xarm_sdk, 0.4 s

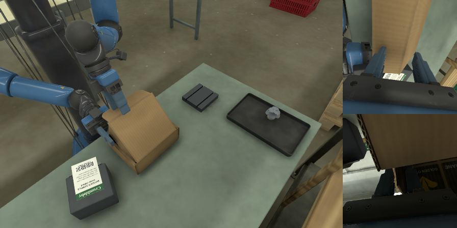R 460 -84 927, 100 -3 -7, 3 100 3, 26. L 433 -26 1008, 39 -1 -92, 92 -1 39, 55. Base. Camera 845 -214 1476, -45 45 -77, 73 69 -2
right.set_servo_cartesian([459.9, -84.4, 927.3, 158.8, 85.9, 157.1])
right.set_gripper_position(238)
left.set_servo_cartesian([433.3, -25.9, 1007.8, 157.1, 0.0, 89.3])
left.set_gripper_position(493)
base.move(0.0, 0.0, 0.0)

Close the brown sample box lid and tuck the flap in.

right.set_servo_cartesian([417.4, -82.6, 930.1, 161.5, 85.5, 163.4])
left.set_servo_cartesian([433.8, -25.9, 1007.5, 157.0, 0.0, 89.3])
base.move(0.1, 0.0, 0.0)
